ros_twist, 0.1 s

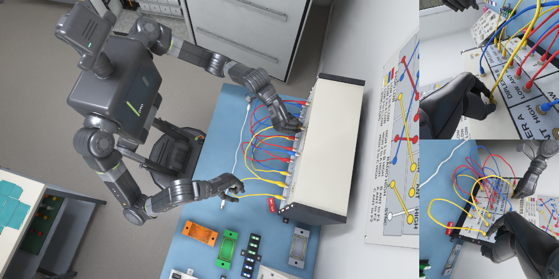R 490 -234 237, 73 -23 -64, 30 95 0, 12, tips 15 28 124, 16 66 125, 6 43 74, -10 40 66, -22 39 59. L 633 46 286, 89 8 -45, -9 100 -1, 1, tips 13 -35 124, 17 -56 125, 7 -45 63, -10 -43 56, -22 -42 51. Base. Camera 529 -346 1150, -21 29 -93, 95 29 -12

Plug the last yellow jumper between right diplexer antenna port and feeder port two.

right_twist: {linear: {x: 0.000, y: 0.000, z: 0.000}, angular: {x: 0.00, y: 0.00, z: 0.00}}
right_gripper: {position: 0.012}
right_thumb: {thumb_x: 0.000, thumb_y: 0.000, thumb_z: 0.000}
right_index: {index_x: 0.000, index_y: 0.000, index_z: 0.000}
right_middle: {middle_x: 0.000, middle_y: 0.000, middle_z: 0.000}
right_ring: {ring_x: 0.000, ring_y: 0.000, ring_z: 0.000}
right_little: {little_x: 0.000, little_y: 0.000, little_z: 0.000}
left_twist: {linear: {x: -0.026, y: -0.008, z: 0.001}, angular: {x: 0.00, y: 0.00, z: 0.00}}
left_gripper: {position: 0.000}
left_thumb: {thumb_x: 0.000, thumb_y: 0.000, thumb_z: 0.000}
left_index: {index_x: 0.000, index_y: 0.000, index_z: 0.000}
left_middle: {middle_x: 0.000, middle_y: 0.000, middle_z: 0.000}
left_ring: {ring_x: 0.000, ring_y: 0.000, ring_z: 0.000}
left_little: {little_x: 0.000, little_y: 0.000, little_z: 0.000}
cmd_vel: {linear: {x: 0.000, y: 0.000}, angular: {z: 0.00}}
